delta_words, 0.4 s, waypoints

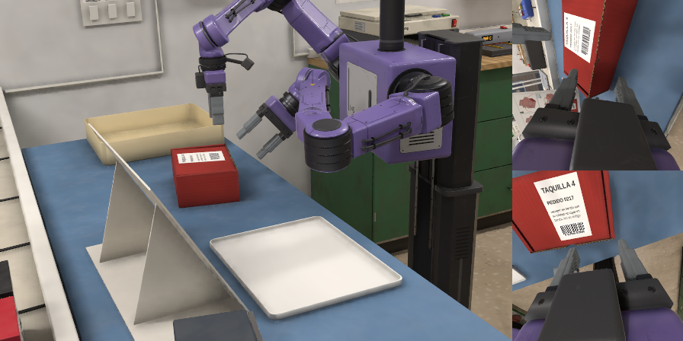R -122 435 1627, 0 100 -1, -17 1 99, 66. L -35 489 1551, -75 65 -13, 64 76 11, 63. Base. Camera 1481, -2 34 94, 100 5 0

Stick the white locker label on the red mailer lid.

R left 12 up 45 away 76 tipaway 0 open 14 L right 15 up 46 near 40 tipaway 3 tipright 19 open 17 B500500500
